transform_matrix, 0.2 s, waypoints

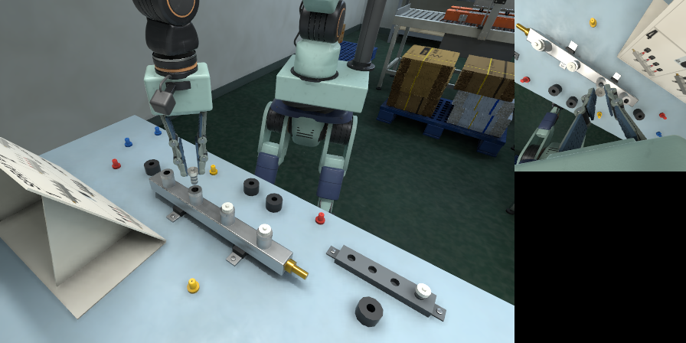R 555 -148 157, 0 0 -100, 51 -86 0, 21. Base. Camera 931 101 496, -74 -23 -63, -31 95 3
matrix: 0.859 0.512 -0.002 0.555 0.512 -0.859 0.004 -0.148 0.000 -0.005 -1.000 0.157; gripper: 0.021
base: 0.000 0.000 0.000

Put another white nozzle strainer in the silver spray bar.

matrix: 0.859 0.512 -0.002 0.554 0.512 -0.859 0.000 -0.150 -0.002 -0.001 -1.000 0.153; gripper: 0.000
